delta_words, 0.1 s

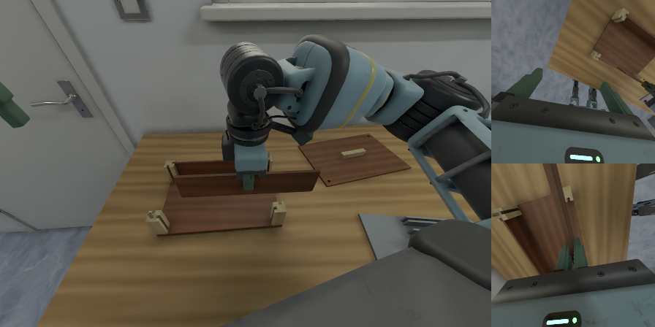R 5 293 236, 0 100 -1, 6 -1 -100, 5. L -335 110 173, 0 100 0, 95 0 31, 110. Base. Head -18 45. Camera 484, 0 71 71, 100 0 0

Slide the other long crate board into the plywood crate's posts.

R left 47 down 4 near 7 ccw 1 close 5 L right 0 B500500500
